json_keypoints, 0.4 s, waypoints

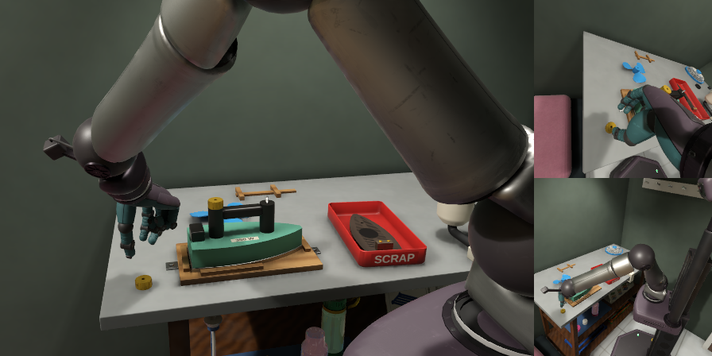R 547 237 82, 16 8 -98, 62 -78 4, 36, tips 15 21 124, 23 72 126, 6 72 125, -10 40 66, -22 39 60. Base. Camera -133 435 426, 79 -52 -32, -54 -84 1
{"arm": {"points": [528.7, 227.7, 199.9, 530.2, 259.0, 80.7, 564.7, 215.2, 82.7], "thumb": [14.5, 21.2, 124.4], "index": [23.4, 72.2, 125.7], "middle": [6.1, 71.9, 125.1], "ring": [-9.7, 40.1, 65.6], "little": [-21.7, 39.3, 59.8]}, "base": [0.0, 0.0, 0.000]}

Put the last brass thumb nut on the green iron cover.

{"arm": {"points": [547.8, 237.4, 177.0, 525.8, 254.1, 57.0, 569.8, 220.4, 57.0], "thumb": [14.7, 20.7, 124.4], "index": [23.4, 72.3, 125.7], "ring": [-9.8, 40.1, 64.8], "little": [-21.4, 39.3, 58.4]}, "base": [-0.3, -0.3, 0.000]}
